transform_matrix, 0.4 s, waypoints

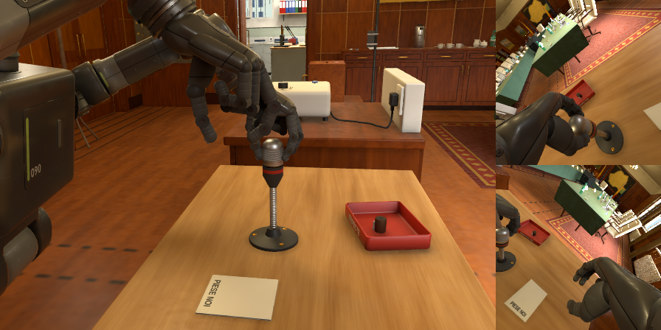R 459 -241 1073, 1 0 -100, 100 0 1, 36, tips 15 21 124, 24 72 125, 6 72 125, -10 41 66, -22 39 59. L 520 -1 976, -1 1 -100, -100 5 1, 29, tips 16 -23 124, 24 -68 125, 6 -68 125, -10 -43 56, -22 -42 51. Base. Camera 486 -734 1187, -2 95 -30, 100 1 -3
right matrix: -0.003 1.000 0.007 0.459 1.000 0.003 0.003 -0.241 0.003 0.007 -1.000 1.073; gripper: 0.036; thumb: 0.015 0.021 0.124; index: 0.024 0.072 0.125; middle: 0.006 0.072 0.125; ring: -0.010 0.041 0.066; little: -0.022 0.039 0.059
left matrix: -0.054 -0.999 -0.009 0.520 -0.999 0.053 0.007 -0.001 -0.007 0.009 -1.000 0.976; gripper: 0.029; thumb: 0.016 -0.023 0.124; index: 0.024 -0.068 0.125; middle: 0.006 -0.068 0.125; ring: -0.010 -0.043 0.056; little: -0.022 -0.042 0.051
base: 0.000 0.000 0.000

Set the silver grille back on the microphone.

right matrix: -0.003 1.000 0.007 0.460 1.000 0.003 0.003 -0.241 0.003 0.007 -1.000 1.073; middle: 0.006 0.073 0.125; little: -0.021 0.040 0.059
left matrix: -0.791 -0.612 -0.004 0.521 -0.612 0.791 0.002 -0.002 0.002 0.004 -1.000 0.974; gripper: 0.015; thumb: 0.018 -0.053 0.115; index: 0.022 -0.053 0.121; middle: 0.006 -0.055 0.121; ring: -0.010 -0.042 0.056; little: -0.021 -0.041 0.052
